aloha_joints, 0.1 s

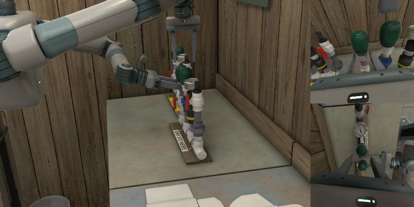R joints 106 -4 -98 59 -72 90 -15, 670 111 339, 0 0 -100, -98 21 0, 65. L joints 65 44 -94 127 -11 -84 94, 674 180 204, 95 -1 -30, -1 -100 0, 54. Torso joints 761. Base. Camera 375 -1248 682, 11 93 -36, 99 -14 -6
[1.126, 0.760, -1.639, 2.223, -0.196, -1.466, 1.640, 0.43, 1.848, -0.078, -1.711, 1.027, -1.257, 1.577, -0.270, 0.51, 0.761, 0.000, 0.000, 0.000]

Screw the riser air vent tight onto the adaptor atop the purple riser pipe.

[1.131, 0.759, -1.640, 2.222, -0.191, -1.465, 1.640, 0.43, 1.825, -0.111, -1.661, 0.979, -1.301, 1.612, -0.912, 0.51, 0.759, 0.000, 0.000, 0.000]
